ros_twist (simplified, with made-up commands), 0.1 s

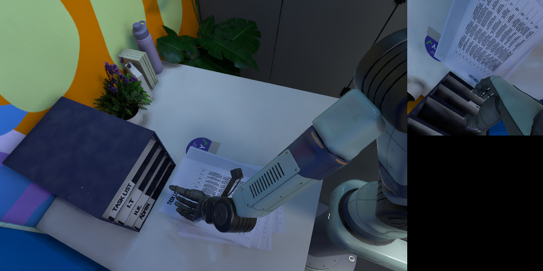R 557 164 895, 99 -4 -14, -14 1 -99, 52, tips 15 13 124, 21 80 125, 4 81 125, -13 80 122, -28 82 109. Camera 326 274 1569, 30 -40 -86, -91 -39 -13

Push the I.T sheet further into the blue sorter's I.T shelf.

twist: {linear: {x: -0.005, y: 0.002, z: 0.007}, angular: {x: 0.00, y: 0.00, z: 0.00}}
gripper: {position: 0.053}
thumb: {thumb_x: 0.000, thumb_y: 0.000, thumb_z: 0.000}
index: {index_x: 0.000, index_y: 0.000, index_z: 0.000}
middle: {middle_x: 0.000, middle_y: 0.000, middle_z: 0.000}
ring: {ring_x: 0.000, ring_y: 0.000, ring_z: 0.000}
little: {little_x: 0.000, little_y: 0.000, little_z: 0.000}
